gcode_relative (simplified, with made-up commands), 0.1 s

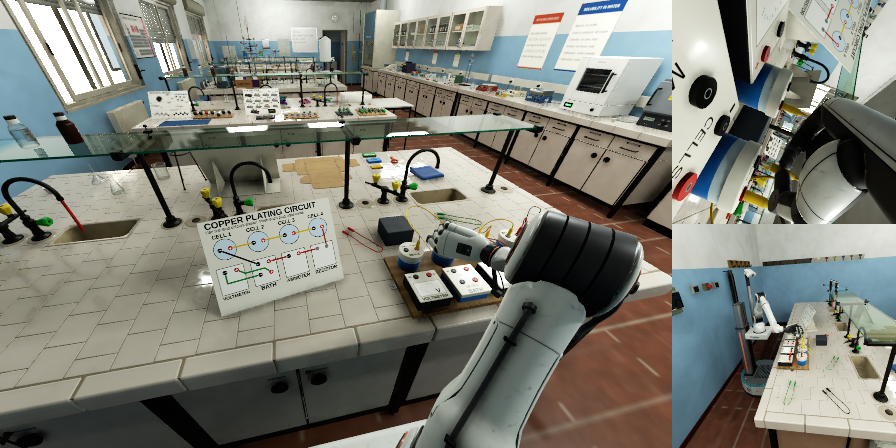R 652 -374 1037, 90 -32 -30, 34 94 3, 0, tips 25 53 155, 26 79 157, 9 64 90, -14 61 81, -31 60 73. Base. Camera 27 138 1599, 80 -15 -59, -18 -98 0

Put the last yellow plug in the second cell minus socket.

G91 G1 X0.3 Y-0.8 Z-1.0 A-0.2 B0.1 C0.0 S0.0
